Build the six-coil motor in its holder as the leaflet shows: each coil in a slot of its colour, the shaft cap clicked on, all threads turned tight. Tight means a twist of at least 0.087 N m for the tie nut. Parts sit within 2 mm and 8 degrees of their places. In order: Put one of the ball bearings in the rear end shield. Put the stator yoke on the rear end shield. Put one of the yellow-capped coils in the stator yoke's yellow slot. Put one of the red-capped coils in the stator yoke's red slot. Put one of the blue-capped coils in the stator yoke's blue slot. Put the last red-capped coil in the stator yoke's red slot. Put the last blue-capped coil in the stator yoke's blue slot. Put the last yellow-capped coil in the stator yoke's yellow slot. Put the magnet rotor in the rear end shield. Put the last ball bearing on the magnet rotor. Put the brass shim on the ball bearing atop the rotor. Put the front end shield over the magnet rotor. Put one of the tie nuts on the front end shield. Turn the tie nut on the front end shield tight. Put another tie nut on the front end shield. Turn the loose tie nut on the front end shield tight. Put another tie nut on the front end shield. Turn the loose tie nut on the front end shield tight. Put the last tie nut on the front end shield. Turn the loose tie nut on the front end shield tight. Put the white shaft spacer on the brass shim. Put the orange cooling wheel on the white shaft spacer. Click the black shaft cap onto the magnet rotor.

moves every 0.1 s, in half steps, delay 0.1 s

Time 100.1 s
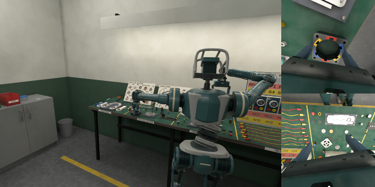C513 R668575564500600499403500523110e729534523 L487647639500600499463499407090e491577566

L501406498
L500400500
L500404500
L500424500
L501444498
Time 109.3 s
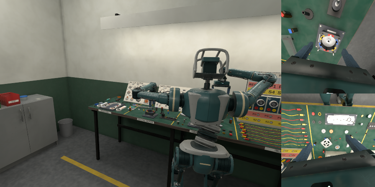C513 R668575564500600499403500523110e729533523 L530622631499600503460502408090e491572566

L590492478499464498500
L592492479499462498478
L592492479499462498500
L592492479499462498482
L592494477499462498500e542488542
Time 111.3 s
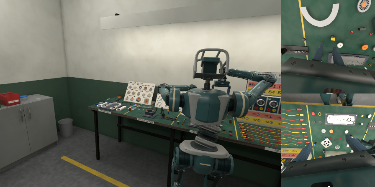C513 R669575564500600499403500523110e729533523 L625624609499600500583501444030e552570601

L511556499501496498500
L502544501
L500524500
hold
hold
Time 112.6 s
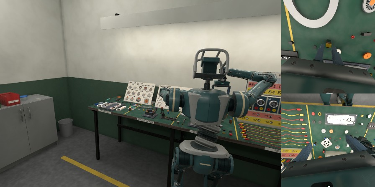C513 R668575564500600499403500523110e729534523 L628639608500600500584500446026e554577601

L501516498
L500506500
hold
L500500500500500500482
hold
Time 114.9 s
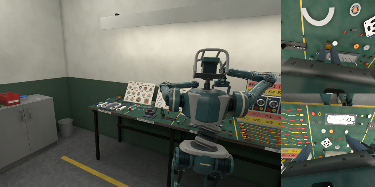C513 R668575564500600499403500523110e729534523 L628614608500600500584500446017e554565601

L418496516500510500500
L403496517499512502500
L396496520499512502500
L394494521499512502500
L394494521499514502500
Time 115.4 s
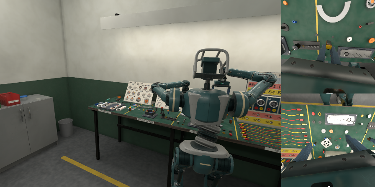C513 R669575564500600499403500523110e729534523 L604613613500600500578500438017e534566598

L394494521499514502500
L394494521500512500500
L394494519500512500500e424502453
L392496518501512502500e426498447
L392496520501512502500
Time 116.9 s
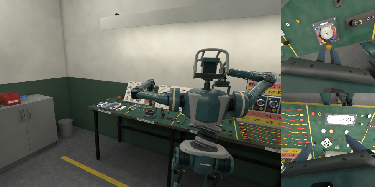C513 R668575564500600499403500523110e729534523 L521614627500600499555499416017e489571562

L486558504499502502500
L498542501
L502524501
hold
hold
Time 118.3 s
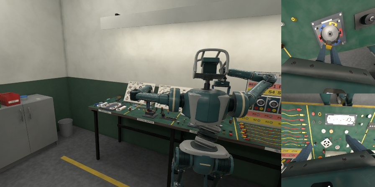C513 R668575564500600499403500523110e729534523 L518629628501600503553502415017e487574558

L500510500
hold
hold
L499504502
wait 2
L499504504
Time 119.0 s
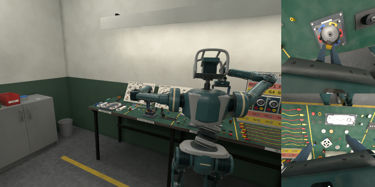C513 R669575564500600499403500523110e729534523 L519630628501600503553501416017e487574559

L497504503
hold
L496500499
L497500497
L501500496
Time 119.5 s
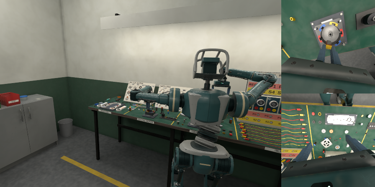C513 R669575564500600499403500523110e729534523 L518631628501600503554502416017e487574558

L503498497
L505498497
L504498499
L506500502
hold
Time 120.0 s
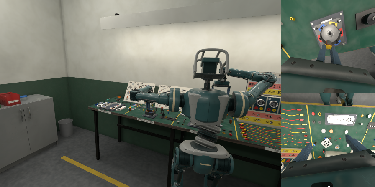C513 R668575564500600499403500523110e729534523 L518631627501600503554502416017e486574558

L501500502
L499500502
L498500501
hold
L498500499
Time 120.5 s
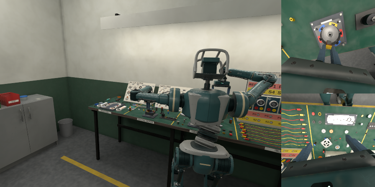C513 R669575564500600499403500523110e729534523 L519631628501600502553501415017e487574559

hold
hold
hold
L500510500
L500522500
L502528501
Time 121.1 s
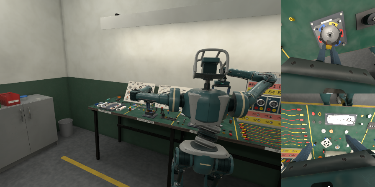C513 R669575564500600499403500523110e729534523 L518632628501600503553502416017e487574558

L502526501
L500520500e498498499
L500516500501502498500e498494499
hold
hold
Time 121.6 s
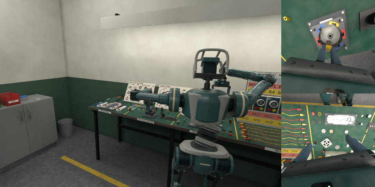C513 R668575564500600499403500523110e729534523 L518638628502600503553501415017e487575559

hold
L502502501500500500510
L502502501500500500505
hold
hold
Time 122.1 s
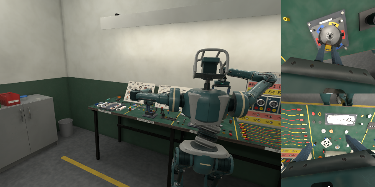C513 R669575564500600499403500523110e729534523 L519638628502600503553501415022e487574559

L500494500
L498482499
L498462499
L500442500
L500436500
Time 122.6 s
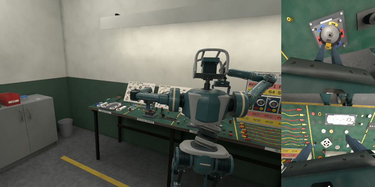C513 R668575564500600499403500523110e729534523 L519632628502600503553501415022e487574558

L501446498
L499464498
L500484500
L499496502
hold
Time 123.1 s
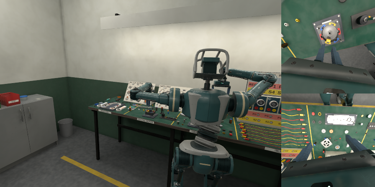C513 R668575564500600499403500523110e729534523 L519622628502600503553501415022e487572558

hold
B500498498
B502493493
B503486485
B505479477
B506473470
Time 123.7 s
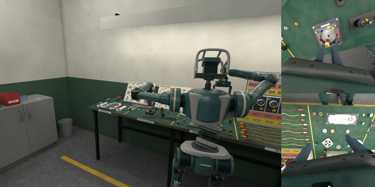C513 R672575563500600499403500525110e733534521 L524622630502600503551501414022e491572561

B507469466
B508466463
B508465462
B507466463
B506469466
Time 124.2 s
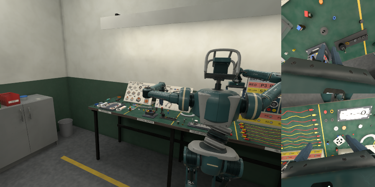C513 R697575553500600499407500537110e751534504 L558622639502600502540501408022e516572575

B506473470
B505479477
B504486484
B502493492
hold
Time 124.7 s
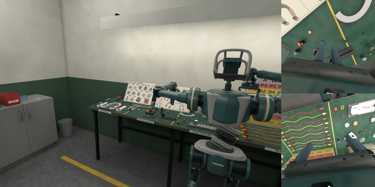C513 R715575544500600499411500546110e764534490 L585622642502600502531501405022e538572583

hold
hold
hold
L518500495499506502500
L540500491499510502503
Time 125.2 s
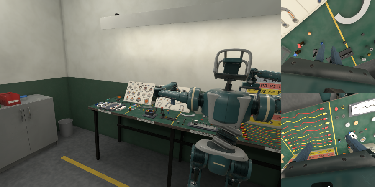C513 R716575544500600499411500546110e765534489 L586622643503600502530501405022e538572583

L567500484501518504500
L585500481500522506500
L599500477500526506500
L603500476500528506500
L601500476500528506500
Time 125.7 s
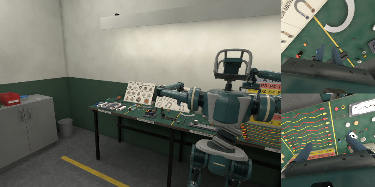C513 R716575544500600499411500546110e765534489 L604622639499600502514502401025e546573591

L601500476500528506503e569494548
Re500496500 L601500476500528508500e576492545
L602500478500528508500e582492541
L602500478498528506500
L602498478500528506500
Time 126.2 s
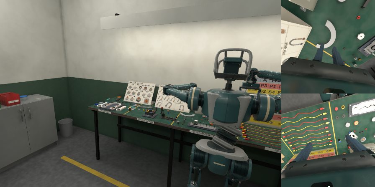C513 R716575544500600499411500546110e765533489 L628622633493600503491502400028e566571603

L601498476500528506500
L601502476502528507500
L599502477503526505500
L594500480503524505500
L573500484503520503500
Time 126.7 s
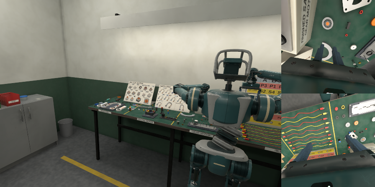C513 R716575544500600499411500546110e765534489 L657622627488599506463501407028e591571610

L553500489503516503500
L529500494
hold
hold
hold
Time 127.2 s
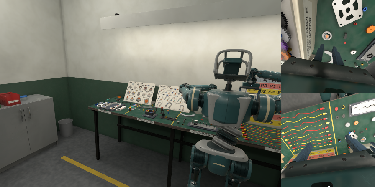C513 R716575544500600499411500546110e765534489 L670622624486599509453501412028e603570610

hold
hold
hold
L498500501
hold
hold
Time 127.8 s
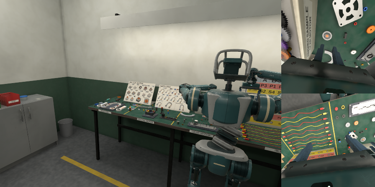C513 R716575544500600499411500546110e765534489 L669622624486599509453501412028e603570610

hold
L516498494500506500500
L535498487501510502500
L551498484501514502500
L556498481501516502500
L558498481503516503500
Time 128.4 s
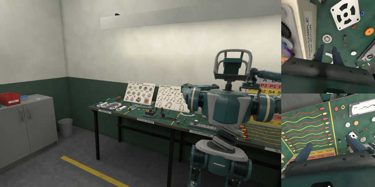C513 R716575544500600499411500546110e765534489 L674622623486599510449501414028e609570609

L558498481503516503500
L560496480503516503500
L559496482501516502500
L559500490501516504500
L559502499503516505500
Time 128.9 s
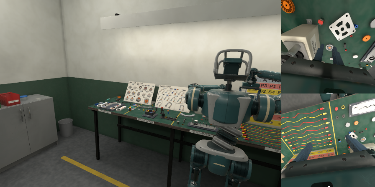C513 R716575544500600499411500546110e765534489 L691621617485598514436501424028e625568605

L557506504503516503500
L552514507504516501500
L539528509502512501500
L528536510502508501500
L514536508
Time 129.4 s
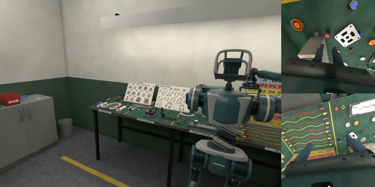C513 R716575544500600499411500546110e765534489 L705625618484597517426500433028e640570597

L505530504
L499516502
hold
hold
hold
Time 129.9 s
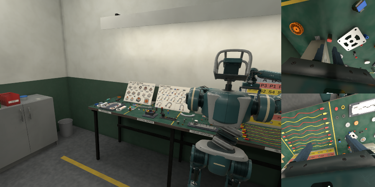C513 R716575544500600499411500546110e765534489 L706631619484597518425500434028e642573596

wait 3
L500514500500504500500
L498528501499506502497
L496540501499506502500
L498542501500504500500
L500536500
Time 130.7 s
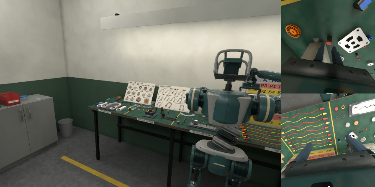C513 R716575544500600499411500546110e765534489 L706637620484597519422499437025e641575596

L500524500
L500512500
hold
hold
L500500500500500500483
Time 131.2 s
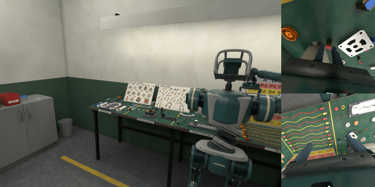C513 R716575544500600499411500546110e765534489 L706641620485597519422500437025e641578596

hold
hold
hold
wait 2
L500478500
L500456500
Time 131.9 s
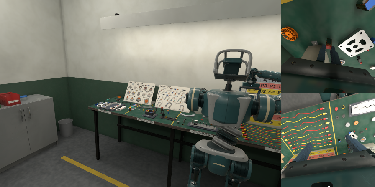C513 R716575544500600499411500546110e765534489 L706641620484597519422500437017e641578596

L500434500
L499426498
L501418498
L500420500
L500432500
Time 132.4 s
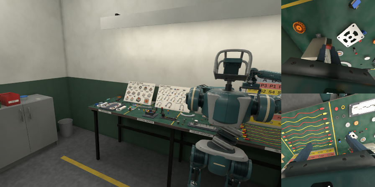C513 R716575544500600499411500546110e765534489 L706623620485597519422500437017e640569596

L498448499
L500470500
L500488500
hold
hold
B498501505
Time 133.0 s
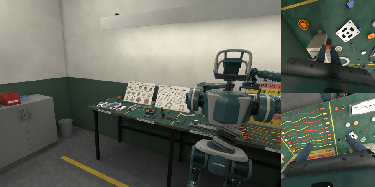C513 R716575544500600499411500546110e765534489 L706613620485597519422500437017e641564596

B494502518
B489503536
B484504551
B480505560
B480505562
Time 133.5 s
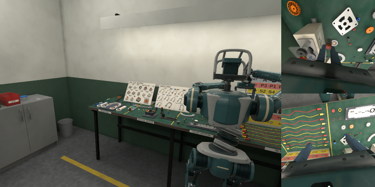C513 R706575548500600499406500535110e762534497 L688614622483597517430500429017e629564592

B483504554
B487503541
B493502522
hold
hold
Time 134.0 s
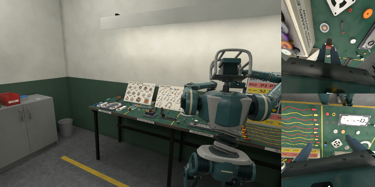C513 R693575551500600499402500521110e754534511 L663613622481597514441500419017e607564582

hold
hold
hold
hold
L468500503
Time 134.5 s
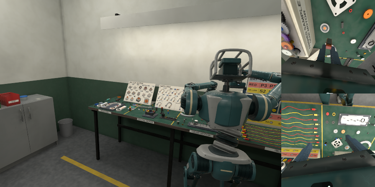C513 R693575551500600499402500521110e754534511 L664613622480597514441500419017e607564582

L436500506500498500500
L408500508
L400498508500496500500
L393498508
L393500508
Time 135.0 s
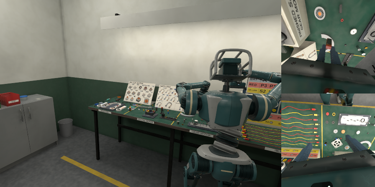C513 R693575551500600499402500521110e754534511 L644613624480597514443501418017e589563586

L393500508498496501500
L393500508
L393498508500496500500
L393500508
L393500510499496502500
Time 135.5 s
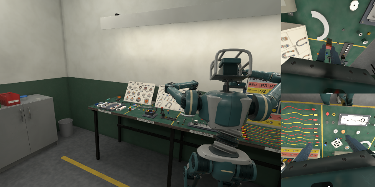C513 R693575551500600499402500521110e754534511 L616613626480597514445500417017e563564584

L395500509
L395498509
L395498509500498500500
L395498509502496501500
L393500508
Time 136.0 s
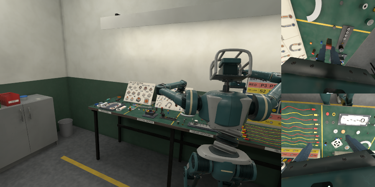C513 R693575551500600499402500521110e754534511 L588613628480597513447500415017e542565576

L395500509500496500500
L393500510
L393500510499498502500
L393500508499496502500
L393498508
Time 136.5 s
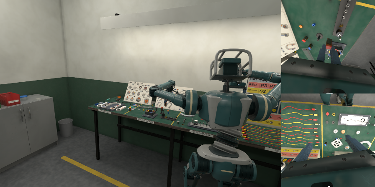C513 R693575551500600499402500521110e754534511 L560613630479597512449500414017e527567565

L395498509
L393500508501498502500
L395500509501496502500e477498470
L395500509
L400504508500496500500
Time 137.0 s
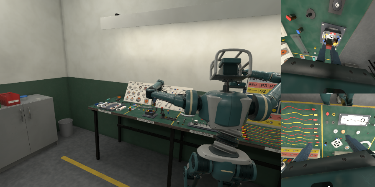C513 R693575551500600499402500521110e754534511 L535614632478597512451500413017e519568556

L428528504
L462550503
L487554502
L498544501
L502522501
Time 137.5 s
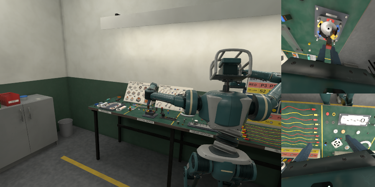C513 R693575551500600499402500521110e754534511 L519623633478597512453500412017e517571553

hold
hold
L500500500
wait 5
L504500501
hold
hold
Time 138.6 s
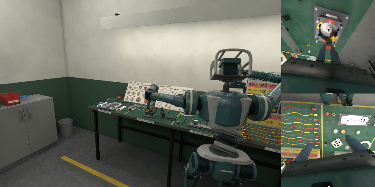C513 R693575551500600499402500521110e754534511 L519625633478597512453500412017e517572553

hold
L498508508
L497518516502502499500
L497524516
L498526508
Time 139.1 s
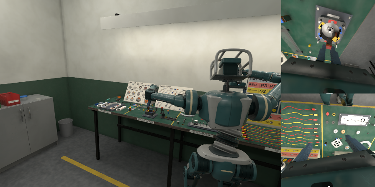C513 R693575551500600499402500521110e754534511 L519627635479597513452501412017e518572554

L499518504
L500510500
L500504500
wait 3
L502502499
L502502501
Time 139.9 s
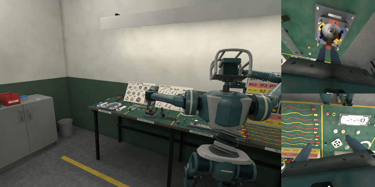C513 R693575551500600499402500521110e754534511 L519630636479597513452501412017e518573555

hold
L501502502
L499502504
hold
L498502501
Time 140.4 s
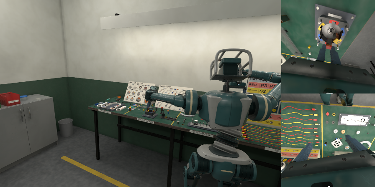C513 R693575551500600499402500521110e754534511 L518630636479597513452501412017e519573555

L499498498
L499498496
hold
L501500496
L503500497
